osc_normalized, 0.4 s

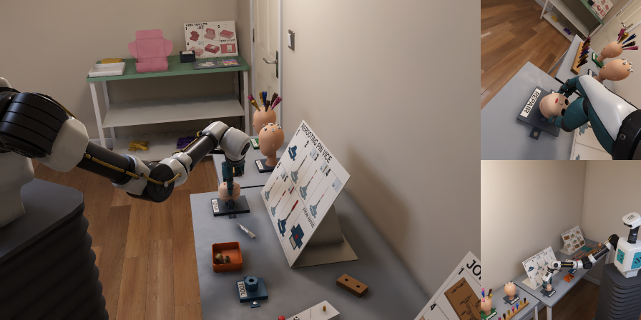R 629 -240 78, -2 0 -100, 82 57 -2, 49, tips 16 14 125, 23 77 125, 4 77 125, -10 43 56, -22 42 51. Base. Camera -492 -878 778, 80 42 -42, 45 -89 -4

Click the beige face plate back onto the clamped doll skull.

[-0.011, -0.009, 0.021, 0.000, 0.000, 0.000, 0.29, 0.000, 0.000, 0.000, 0.000, 0.000, 0.000, 0.000, 0.000, 0.000, 0.000, 0.000, 0.000, 0.000, 0.000, 0.000, 0.000, 0.000, 0.000]
